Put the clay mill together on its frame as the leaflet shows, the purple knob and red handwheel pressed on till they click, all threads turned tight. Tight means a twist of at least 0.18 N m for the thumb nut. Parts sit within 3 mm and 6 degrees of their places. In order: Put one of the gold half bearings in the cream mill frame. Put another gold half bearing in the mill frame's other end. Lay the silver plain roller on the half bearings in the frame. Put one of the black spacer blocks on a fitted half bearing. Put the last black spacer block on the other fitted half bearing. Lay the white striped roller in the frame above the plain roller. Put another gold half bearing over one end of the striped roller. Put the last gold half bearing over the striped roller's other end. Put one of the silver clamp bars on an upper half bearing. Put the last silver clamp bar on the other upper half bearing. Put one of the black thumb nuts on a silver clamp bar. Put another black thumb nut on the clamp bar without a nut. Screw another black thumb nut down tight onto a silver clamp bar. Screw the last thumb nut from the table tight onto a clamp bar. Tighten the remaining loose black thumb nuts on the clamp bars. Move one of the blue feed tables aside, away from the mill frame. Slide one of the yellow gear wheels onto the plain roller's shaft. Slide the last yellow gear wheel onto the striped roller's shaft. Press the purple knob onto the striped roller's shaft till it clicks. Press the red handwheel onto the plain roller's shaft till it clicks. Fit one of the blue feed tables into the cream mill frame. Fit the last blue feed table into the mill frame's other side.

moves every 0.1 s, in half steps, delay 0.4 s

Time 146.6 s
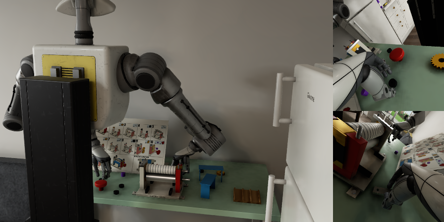C512 R519666651500600500402500518005t517536623i519565624m507549568r489546560e542594566 L419665641502600498424503565039t514477634i525421635m507421635r489456572e324589630

R501506503
hold
hold
hold
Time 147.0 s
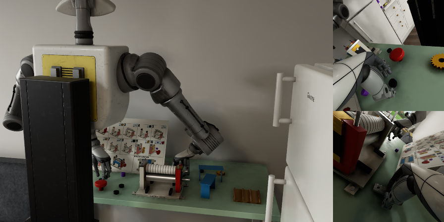C512 R520670653500600500402500518005t517536623i519565624m507549568r489546560e540594569 L419665641502600498424503565039t514477634i525421635m507421635r489456572e324589630

hold
hold
R501500498
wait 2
Rt501507497i501494497
Rt500501500i500499500
Rt500499500i500501500
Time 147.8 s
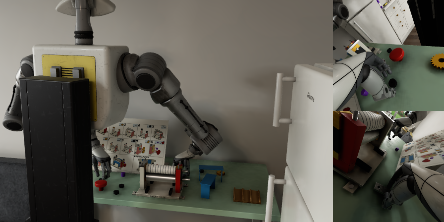C512 R520671653500600500402500518005t517536623i519566624m507549568r489546560e540594570 L419665641502600498424503565039t514477634i525421635m507421635r489456572e324589630

hold
Rt500498500i500501500
Rt500498500i500502500
Rt499496500i499505500
Rt499493500i499508500m500499505r500498504
R499498497t499492500i499507500m500498508r500499506
Ri499504500m500498508r500499506
Rm500500506r500499506
Rm500501504r500499505
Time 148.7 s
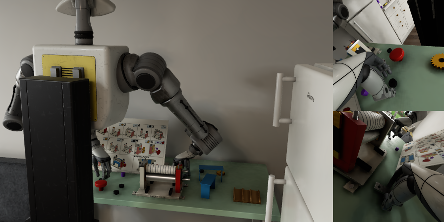C512 R520671653500600500402500518011t517532623i518570624m507549568r489546560e539594570 L419665641502600498424503565039t514477634i525421635m507421635r489456572e324589630

Rm500501503
Rm500500502
R499496497500498500500
R499494497502492501500
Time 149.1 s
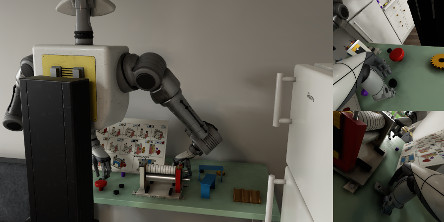C512 R520671653500600500402500518019t516526623i517575624m507547578r489544570e540594570 L419665641502600498424503565039t514477634i525421635m507421635r489456572e324589630

R499492497502488501500
R499492497500486500500
R497492496500486500500
hold
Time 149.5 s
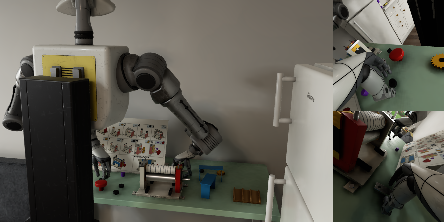C512 R520671653500600500401500517020t516525623i517576624m507547580r489544571e540594570 L419665641502600498424503565039t514477634i525421635m507421635r489456572e324589630

hold
R501506498t500502500i500499500
R499514497t501505500i501495500
R498514499500498500500t501508500i501492500
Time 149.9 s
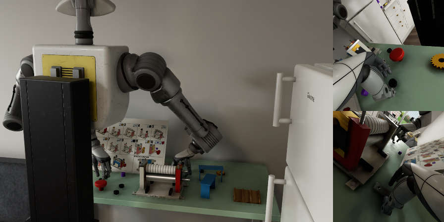C512 R520669653500600501400500507020t516525623i517576624m507547580r489544571e540592572 L419665641502600498424503565039t514477634i525421635m507421635r489456572e324589630

R498510499t502510500i501490500
R498506499t501506500i500495500
Rt500500499
Rt500504498i500497498m500500499
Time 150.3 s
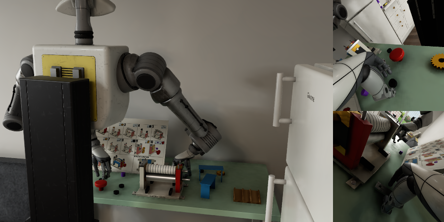C512 R520672653499600500400499507015t516529623i518572624m507547580r489544571e539593573 L419665641502600498424503565039t514477634i525421635m507421635r489456572e324589630

Rt501509497i501493497m500500497r500500497
R502500496t501512496i502490496m500500496
R502496496t501511497r500500497
R502492496t501510497m500500497r500500497
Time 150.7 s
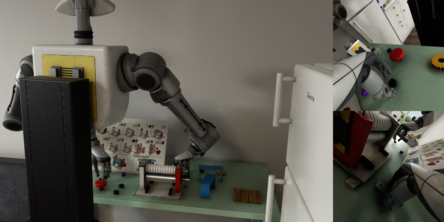C512 R519672653499600500400499506007t517533622i518567623m507547580r489544571e538593574 L419665641503600498424503565039t514477634i525421635m507421635r489456572e324589630

R499486497t500510497m500500497r500500497
R499482497t500510497m500500497r500500497
R499480497t500510497m500500497r500501497
R499476497
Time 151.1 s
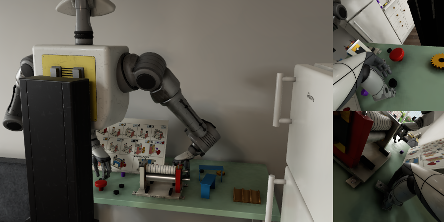C512 R519672653499600500400499506005t517535622i519566623m507547576r489544567e538593574 L419665641502600498424503565039t514477634i525421635m507421635r489456572e324589630

R499474497t500510497m500500497r500501497
R501476498
R501486498
Rt500510497m500501498r500501499
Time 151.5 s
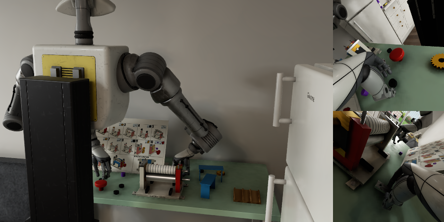C512 R519668653500600500400500506005t517535622i519566623m507547571r489545563e540592572 L419665641502600498424503565039t514477634i525421635m507421635r489456572e324589630

hold
hold
R491478488
R483458477500502500500
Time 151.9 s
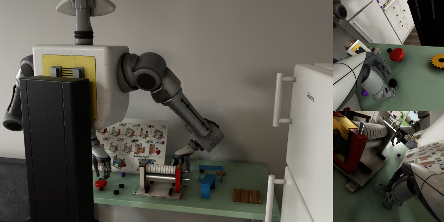C512 R520665653500600500400500506005t517535622i519566623m507548568r489546560e541592571 L419665641502600498424503565039t514477634i525421635m507421635r489456572e324589630

R478442465502504501500
R474430456501506503500
R469420452499506502500
R468418449499506502500
R476424439501508503500
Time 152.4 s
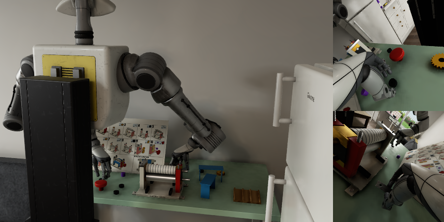C512 R518661651500600501400500507006t517535622i519566623m507548568r489546560e543592568 L419665641503600498424503565039t514477634i525421635m507421635r489456572e324589630

R489432428501508503500
R507450415498508504500
R522468412498510504500
R526482423498508504500
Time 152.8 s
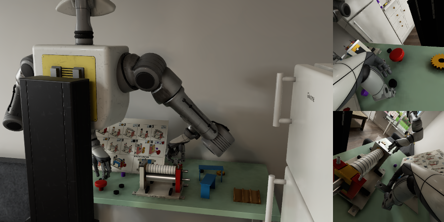C512 R512645641500600502401499511006t517535622i519566623m507548568r489546560e550591555 L419665641502600498424503565039t514477634i525421635m507421635r489456572e324589630

R521490441499506502500
R513504464499504502500
R507514479
hold
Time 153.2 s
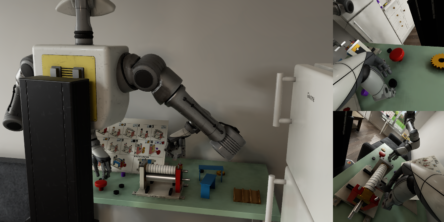C512 R513633622498600502402498519006t517535622i519566623m507548568r489546560e557587533 L419665641503600498424503565039t514477634i525421635m507421635r489456572e324589631

hold
R499498497
hold
R499498497503500499500
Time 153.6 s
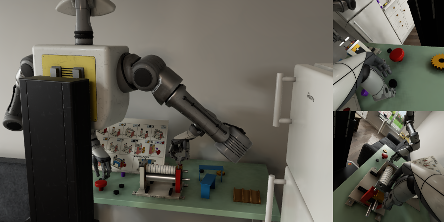C512 R516634616497600502402497521006t517535622i519566623m507548568r489546560e557586527 L419665641502600498424503565039t514477634i525421635m507421635r489456572e324589631

R499500497514502496500
R497502496523502494500
R496504495518500496500
R497508496
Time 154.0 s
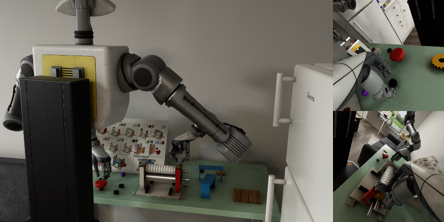C512 R516635615497600503402497521006t517535622i519566623m507548568r489546560e557586527 L419665641502600498424503565039t514477634i525421635m507421635r489456572e324589631

R498508499498496499500
R499506502495494502500
R499504502492498502500
R500504500490504501500
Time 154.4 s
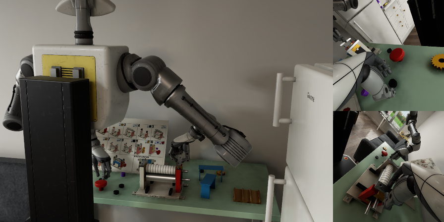C512 R516636615500599514402497521006t517535622i519566623m507548568r489546560e556587521 L419665641502600498424503565039t514477634i525421635m507421635r489456572e324589631

R499502497493508501500
R502500496496510500500
R501502498496504500500
R498504499496496500500
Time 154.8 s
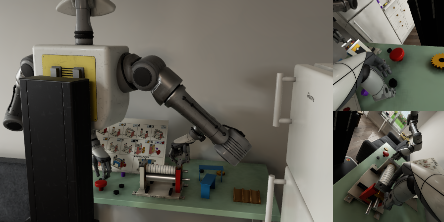C512 R516638616499600508402497520006t517535622i519566623m507548568r489546560e556587524 L419665641502600498424503565039t514477634i525421635m507421635r489456572e324589631

R498506499495494502500
R500506500
R500506500e494508508
R498504499
